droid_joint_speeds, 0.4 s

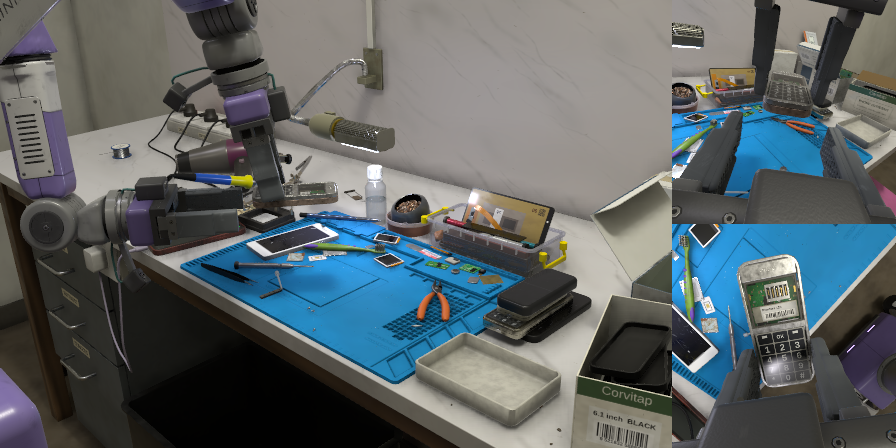R joints -33 63 -7 65 -25 60 82, 548 71 168, 14 -11 -98, -64 -77 0, 46. L joints 12 60 -14 120 -58 -87 -9, 506 107 136, 77 -64 0, -64 -77 0, 70. Torso joints 206. Camera 28 -642 463, 61 70 -37, 74 -67 -5

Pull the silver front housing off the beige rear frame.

[-0.01, 0.00, 0.00, 0.01, 0.00, 0.00, 0.01, 0.61, -0.02, 0.01, 0.02, -0.03, 0.02, 0.02, 0.01, 0.36, 0.000]
